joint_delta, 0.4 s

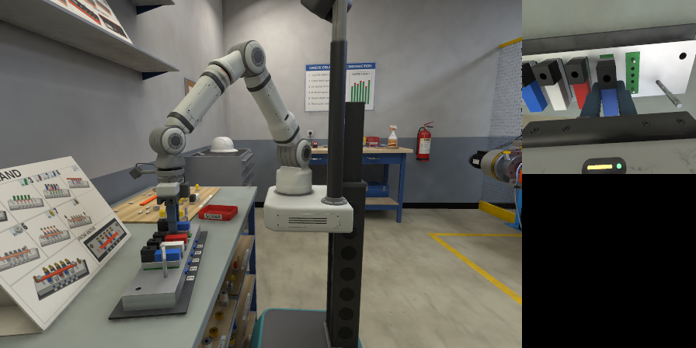R joints -53 34 101 0 45 43, 386 433 89, 0 0 -100, 18 -98 0, 21. Torso joints 527. Base. Camera 89 1102 347, 9 -98 -18, -100 -9 -2

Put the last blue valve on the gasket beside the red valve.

R500517501500482501488 B500500500
